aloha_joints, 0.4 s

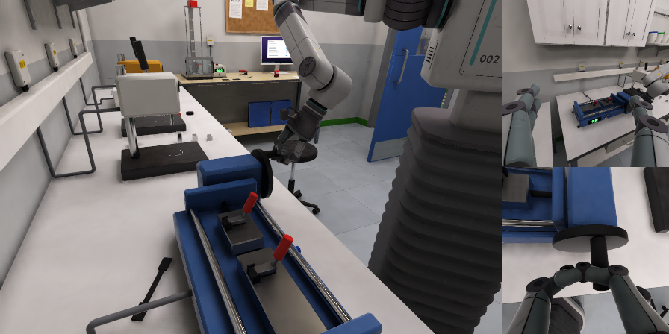R joints 60 109 -97 139 -144 69 2, 225 -497 1002, 23 -44 -87, -70 -69 17, 0, tips 0 -2 134, 12 -21 104, -12 33 150. L joints 12 39 -5 123 -79 52 -134, 442 97 1350, 38 -92 -7, -93 -38 -4, 126, tips 0 75 145, 12 -74 147, -12 -74 147. Torso joints 423. Camera 888 -317 1316, -83 -33 -44, -38 92 3
[0.217, 0.675, -0.092, 2.144, -1.373, 0.916, -2.346, 1.00, 0.000, 0.075, 0.145, 0.012, -0.074, 0.147, -0.012, -0.074, 0.147, 1.055, 1.897, -1.689, 2.428, -2.514, 1.199, 0.043, 0.00, 0.000, -0.002, 0.134, 0.012, -0.021, 0.104, -0.012, 0.033, 0.150, 0.423]

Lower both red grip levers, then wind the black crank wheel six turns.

[0.218, 0.675, -0.093, 2.143, -1.375, 0.915, -2.344, 1.00, 0.000, 0.075, 0.145, 0.012, -0.074, 0.147, -0.012, -0.074, 0.147, 1.054, 1.896, -1.690, 2.425, -2.511, 1.200, 0.043, 0.25, 0.000, -0.031, 0.142, 0.012, -0.021, 0.106, -0.012, 0.055, 0.147, 0.423]
